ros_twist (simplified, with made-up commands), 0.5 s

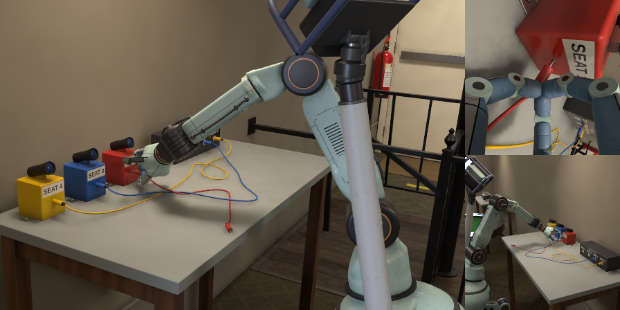R 632 16 862, 73 -40 -56, 14 -71 69, 0, tips 0 -9 133, 6 3 133, -7 4 134. Base. Camera -238 1186 1336, 43 -86 -27, -88 -46 5

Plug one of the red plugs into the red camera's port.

twist: {linear: {x: 0.015, y: -0.002, z: 0.004}, angular: {x: 0.00, y: 0.00, z: 0.00}}
gripper: {position: 0.000}
thumb: {thumb_x: 0.000, thumb_y: 0.016, thumb_z: -0.014}
index: {index_x: -0.022, index_y: -0.014, index_z: -0.020}
middle: {middle_x: 0.024, middle_y: -0.013, middle_z: -0.021}
cmd_vel: {linear: {x: 0.000, y: 0.000}, angular: {z: 0.000}}
